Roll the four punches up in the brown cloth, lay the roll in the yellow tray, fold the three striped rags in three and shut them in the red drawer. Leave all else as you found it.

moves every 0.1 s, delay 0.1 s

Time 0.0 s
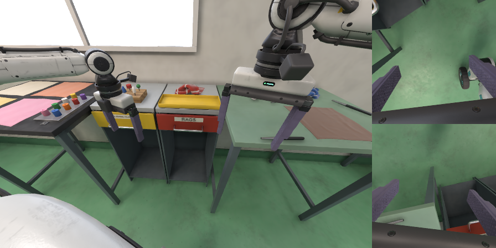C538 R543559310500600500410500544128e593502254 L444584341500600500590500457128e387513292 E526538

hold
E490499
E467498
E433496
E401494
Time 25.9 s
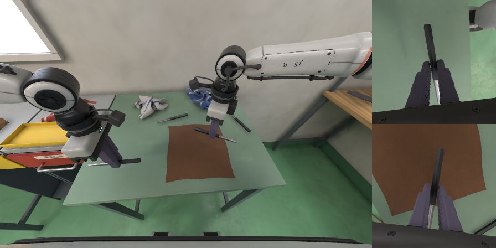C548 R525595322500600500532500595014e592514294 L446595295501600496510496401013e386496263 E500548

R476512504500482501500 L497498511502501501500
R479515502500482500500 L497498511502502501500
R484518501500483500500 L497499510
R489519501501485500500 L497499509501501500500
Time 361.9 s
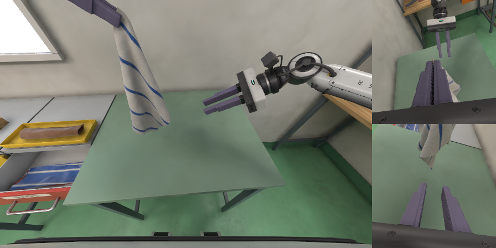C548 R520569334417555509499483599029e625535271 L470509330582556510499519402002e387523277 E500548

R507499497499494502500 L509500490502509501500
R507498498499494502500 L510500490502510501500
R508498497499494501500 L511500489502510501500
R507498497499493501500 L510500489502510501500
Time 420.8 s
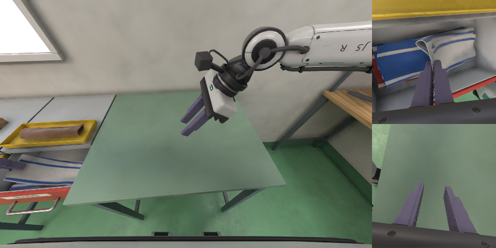C548 R505573314449586504494491599038e609508282 L339619299540591512591459509004e368545241 E500548

R506500500500500499503 L479515498503499509500
L482517499503499508500
L484518499502499507500
L488519499502499505500
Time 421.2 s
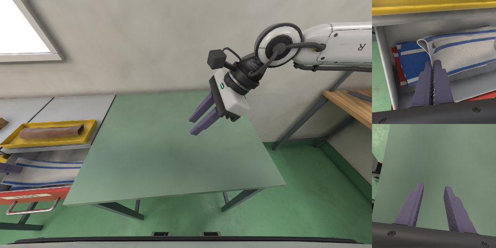C548 R508573314450586504494491599039e610508281 L331626298528595516595471510004e368545239 E500548

L491519499503499504500
L495512499
L498503500
hold
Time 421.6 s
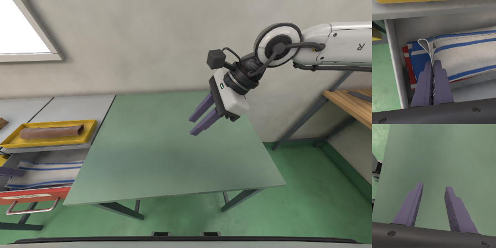C548 R508573314450587504494491599041e610508281 L328632297523595519596475510004e368547239 E500548

L500500500
L500501500
L498503500500500501500
L496505500500500501510
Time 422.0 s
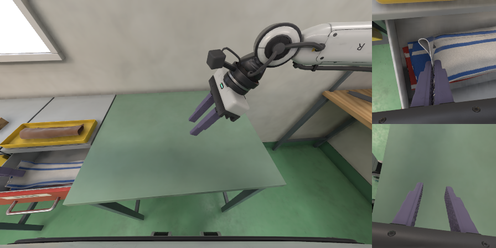C548 R508573314450587504494491599041e610508281 L328632297523595519596475510004e368547239 E500548

L496505500500500500508
L497503500500500500518
L497501500
L497499500500500500520
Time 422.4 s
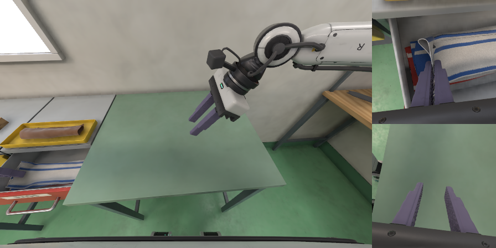C548 R508573314450587504494491599041e610508281 L326634297523596519596475510011e369549242 E500548

L498496500
L499493500
L499487499
L499480499
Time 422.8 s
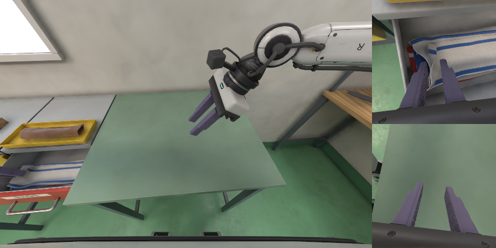C548 R508573314450587504494491599041e610508281 L325632297523596519596475510024e368548241 E500548

L501477499
L503476499499500501500
L506475498499500502500
L509474497499500503500
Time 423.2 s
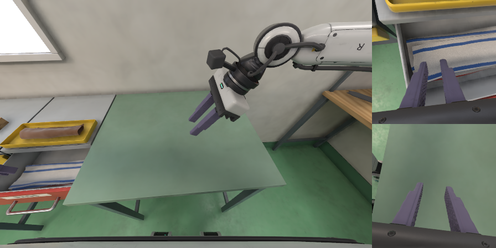C548 R508573314450587504494492599041e610508281 L326621297521596518597477510024e366540234 E500548

L511475496500500504500
L513477496500499504500
L515479494500499503500
L517480494500500502497e502477479
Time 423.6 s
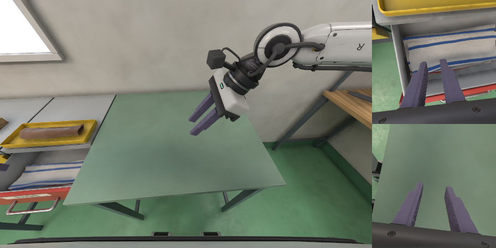C548 R508573314450587504494492599041e610508281 L331611295515597517598483511024e365527223 E500548

L517482492500500502497e503481479
L518483492501500503496
L519485491501500503500
L518488491501500502500
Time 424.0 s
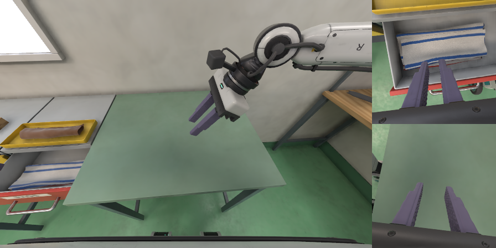C548 R508573314450587504494492599041e610508281 L339603292510598518599488511020e367518214 E500548

L510494495
L503498499
hold
hold
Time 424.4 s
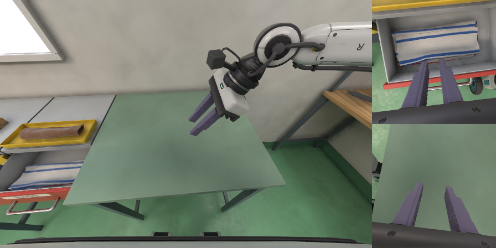C548 R508573314450587504494492599041e610508281 L343600290509598519599489511020e368515211 E500548

L507502488500500501494
L513505475500501502489
L515506470501501503500
L514509470500501503495
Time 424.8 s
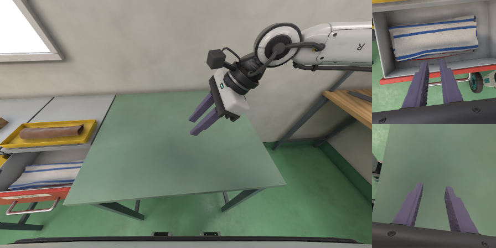C548 R508573314450587504494491599041e610508281 L346602283506598519599492510007e372509204 E500548

L514513470499501503500
L513516469499501503495
L512520469498501503500
L512525471498501503500
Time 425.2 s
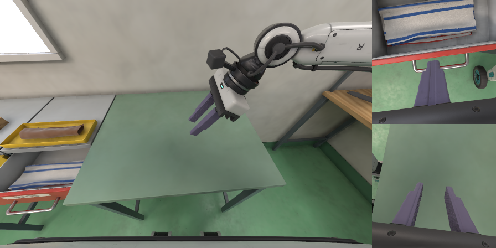C548 R508573314450587504494492599041e610508281 L352608269501598518600497509000e376503197 E500548

L510529476498500502500
L508531481
L507534487
L505536491
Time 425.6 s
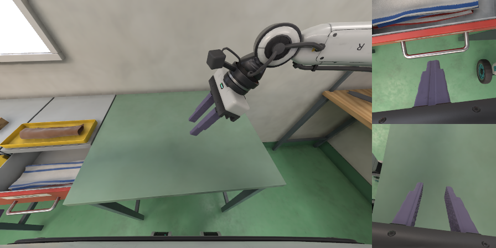C548 R508573314450587504494492599041e610508281 L356621259499599516600500509000e376503198 E500548

L503536495
L501535498
L500533501
L500529503
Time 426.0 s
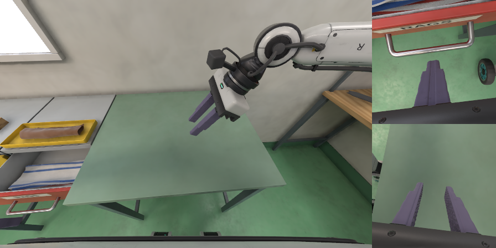C548 R508573314450587504494491599041e610508281 L358637258499599516600499509000e371511206 E500548

L500517502
hold
hold
hold
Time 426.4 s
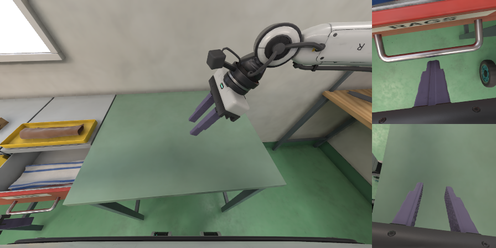C548 R508573314450587504494491599041e610508281 L358643258499599516600500509000e369513208 E500548

L499500504
L499500508
L499500509
L499500509
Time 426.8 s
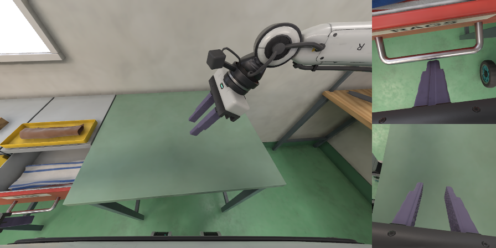C548 R508573314450587504494491599041e610508281 L357643261499599516600500509000e369514209 E500548

L499500510
L499500514
L499500519
L498500523
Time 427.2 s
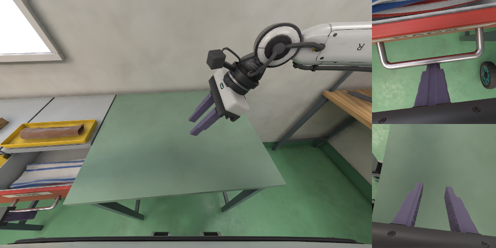C548 R508573314450587504494491599041e610508281 L357643265499599515600500509000e368517211 E500548

L498500526
L498499528
L498499530
L498499531
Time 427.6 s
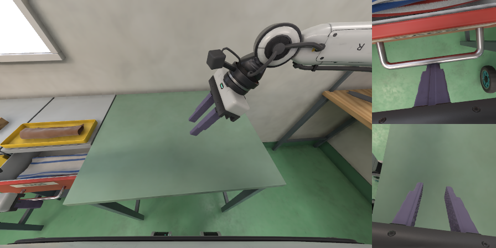C548 R508573314450587504494491599041e610508281 L356643274499599515600500509000e366522215 E500548

L497499531
L497499531
L497499530
L498499528
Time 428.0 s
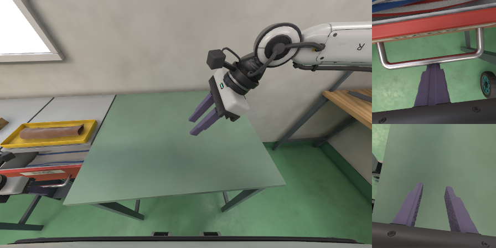C548 R508573314450587504494491599041e610508281 L355643286499599515600500509000e365528221 E500548

L498499525
L498499522
L498499519
L499499517
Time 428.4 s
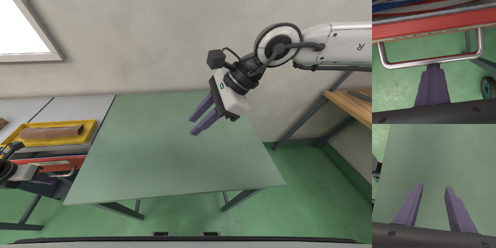C548 R508573314450587504494491599041e610508281 L354643295499599515600499509000e365533226 E500548

L499499514
L499499512
L499499509
L499499507
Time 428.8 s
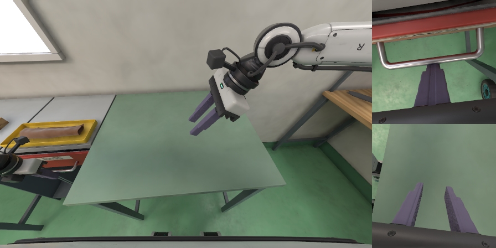C548 R508573314450587504494491599041e610508281 L354643300499599515600499509000e365536228 E500548

L499499506
L499499506
hold
hold
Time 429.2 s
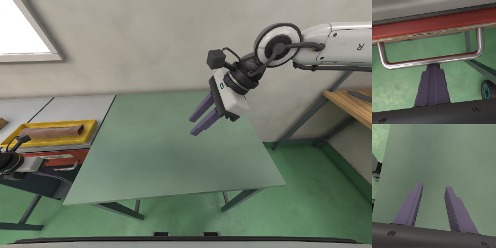C548 R508573314450587504494491599041e610508281 L354643301499599515600499509000e365536229 E500548

hold
L499499504
L499499505
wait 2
L501496491501501501510
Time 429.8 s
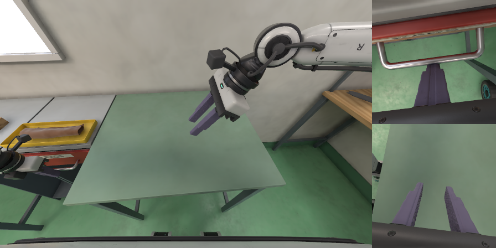C548 R508573314450587504494491599041e610508281 L354643301499599515600499509000e365537229 E500548

L502491477501501501524
L502482470501500500500
L502472476503500500540
L502462483504500500540
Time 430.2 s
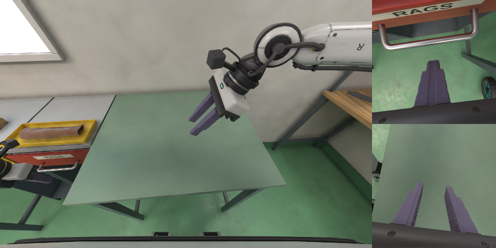C548 R508573314450587504494492599041e610508281 L355635291498598518600501508018e366525219 E500548

L503456487504500499532e507475470
L503455491504500499500
L503456494504500499507
L503456496505500499500
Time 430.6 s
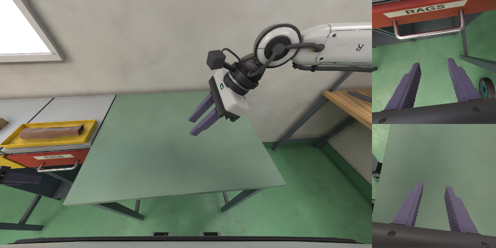C548 R508573314450587504494492599041e610508281 L356616287498597524600500509057e369515206 E500548

L503455497506500498506
L503456499506501498500
L504457501505501498504
L504459503505500498500
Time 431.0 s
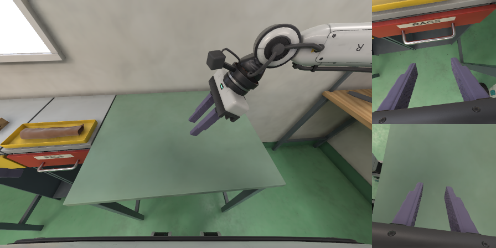C548 R508573314450587504494492599041e610508281 L357596286500594533600497508067e375509195 E500548

L504460504505500498500
L504462505505501498500
L503467506504500498500
L502481504502500498500
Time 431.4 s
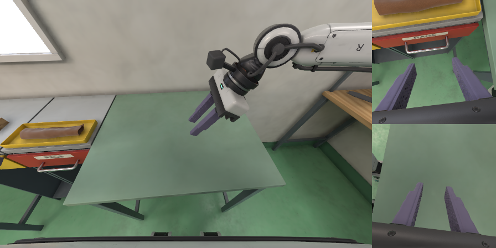C548 R508573314450587504494491599041e610508281 L359579288503592540600494507067e378508190 E500548

L501494501501500499503
hold
hold
hold
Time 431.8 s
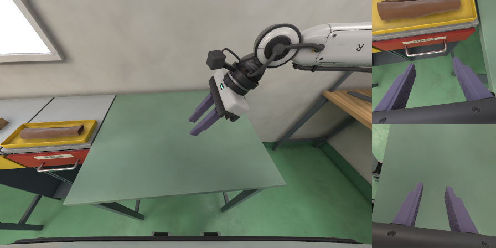C548 R508573314450587504494491599041e610508281 L359578289504591541599493507070e378508189 E500548

hold
hold
hold
hold
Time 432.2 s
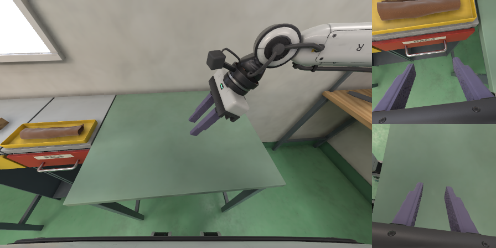C548 R508573314450587504494491599041e610508281 L359578289504591541599493507070e378508189 E500548

hold
hold
hold
hold
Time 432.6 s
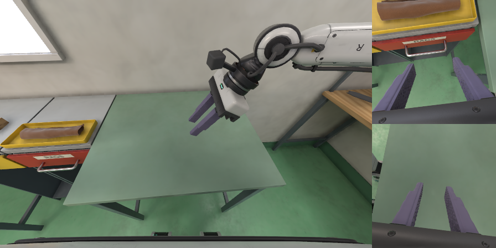C548 R508573314450587504494491599041e610508281 L359578289504591541599493507070e378508189 E500548

done
